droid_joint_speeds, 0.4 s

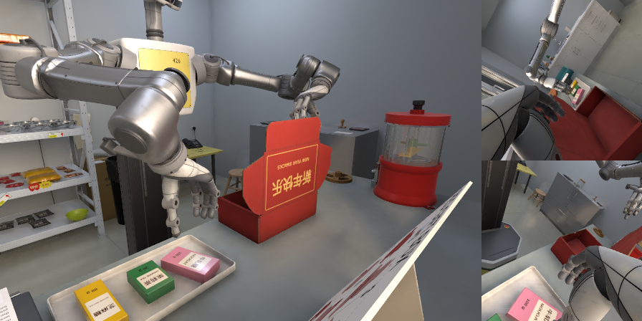R joints 64 53 -65 68 120 -79 -88, 669 -298 914, 0 -1 -100, -32 95 -1, 67, tips 12 9 134, 25 93 135, 7 93 135, -11 93 131. L joints 53 59 -42 105 107 -55 -59, 657 162 1050, 31 -28 -91, 14 96 -25, 79, tips 11 -4 134, 25 -98 135, 6 -99 135, -12 -99 131. Torso joints 765. Base. Camera 1089 -573 1165, -68 69 -25, 71 70 0

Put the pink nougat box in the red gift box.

[0.00, 0.01, 0.00, 0.03, 0.00, 0.01, 0.02, 0.35, 0.000, 0.000, 0.000, 0.000, 0.000, 0.000, 0.000, 0.000, 0.000, 0.000, 0.000, 0.000, -0.01, 0.01, 0.01, 0.01, 0.01, 0.00, 0.00, 0.24, 0.000, 0.000, 0.000, 0.000, 0.000, 0.000, 0.000, 0.000, 0.000, 0.000, 0.000, 0.000, 0.000, 0.001, -0.002, -0.003]
